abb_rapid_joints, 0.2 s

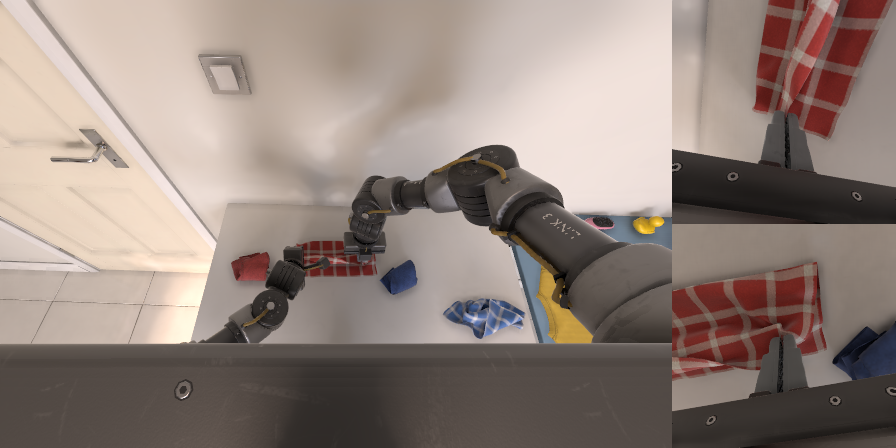R joints 64 1 -122 62 -50 -9 -26, 472 -77 807, 0 0 -100, 2 -100 0, 2. L joints 4 11 -50 85 27 -52 -62, 463 107 808, 58 -3 -81, -81 -3 -58, 2. Torso joints 940. Base. Head 0 60. Camera 117 0 1619, 50 0 -87, 0 -100 0
T_ROB_R: MoveAbsJ [64.0,1.0,-122.4,62.2,-49.8,-9.1,-25.8], vmax, fine, tool0;
T_ROB_R: g_MoveTo 2.1;
T_ROB_L: MoveAbsJ [4.2,10.5,-50.1,85.5,27.2,-52.4,-62.2], vmax, fine, tool0;
T_ROB_L: g_MoveTo 2.0;
Set_torso [940.4];
Set_base [0.0,0.0,0.0];
Set_head [0.0,59.9];

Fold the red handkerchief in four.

T_ROB_R: MoveAbsJ [62.6,0.9,-122.8,61.7,-48.9,-9.9,-26.0], vmax, fine, tool0;
T_ROB_R: g_MoveTo 0.0;
T_ROB_L: MoveAbsJ [3.0,10.7,-52.5,83.3,30.8,-46.7,-62.2], vmax, fine, tool0;
T_ROB_L: g_MoveTo 0.0;
